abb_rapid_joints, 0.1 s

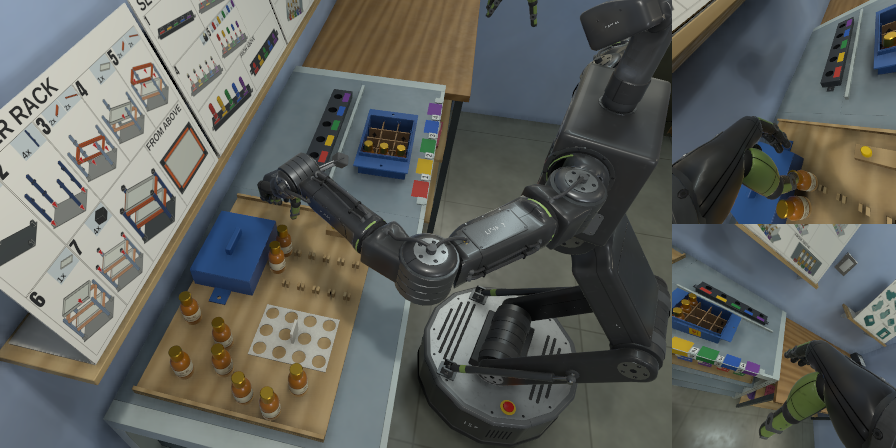R joints 47 99 -1 124 103 -93 34, 314 -372 1168, 0 0 -100, 100 0 0, 96, tips 15 -12 123, 21 106 124, 4 106 125, -13 107 122, -28 104 102. L joints 94 62 -92 82 100 -53 -12, 575 337 969, 1 -2 -100, -87 50 -2, 37, tips 15 -21 124, 24 -73 125, 6 -73 125, -10 -40 66, -22 -40 59. Torso joints 388. Base. Camera 112 956 1778, 32 -58 -75, -88 -48 0
T_ROB_R: MoveAbsJ [47.4,99.4,-1.1,124.1,103.0,-92.5,33.5], vmax, fine, tool0;
T_ROB_R: g_MoveTo 96.0;
T_ROB_R: Set_thumb [15.0,-12.0,123.1];
T_ROB_R: Set_index [21.1,105.6,124.2];
T_ROB_R: Set_middle [4.0,106.3,125.3];
T_ROB_R: Set_ring [-12.5,106.7,121.6];
T_ROB_R: Set_little [-28.1,104.3,102.2];
T_ROB_L: MoveAbsJ [93.6,61.9,-92.4,82.2,99.7,-53.4,-12.0], vmax, fine, tool0;
T_ROB_L: g_MoveTo 37.2;
T_ROB_L: Set_thumb [14.9,-20.6,124.1];
T_ROB_L: Set_index [24.0,-72.5,125.0];
T_ROB_L: Set_middle [6.3,-73.1,125.1];
T_ROB_L: Set_ring [-9.9,-40.2,65.8];
T_ROB_L: Set_little [-21.6,-39.5,59.3];
Set_torso [388.3];
Set_base [0.0,0.0,0.0];

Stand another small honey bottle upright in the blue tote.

T_ROB_R: MoveAbsJ [47.5,99.4,-1.2,124.1,103.0,-92.6,33.5], vmax, fine, tool0;
T_ROB_L: MoveAbsJ [91.3,62.2,-91.4,78.2,101.9,-53.7,-17.5], vmax, fine, tool0;
T_ROB_L: g_MoveTo 37.0;
T_ROB_L: Set_thumb [14.7,-20.3,124.0];
T_ROB_L: Set_middle [6.4,-73.8,124.9];
T_ROB_L: Set_ring [-9.9,-40.1,65.5];
T_ROB_L: Set_little [-21.3,-39.5,58.7];
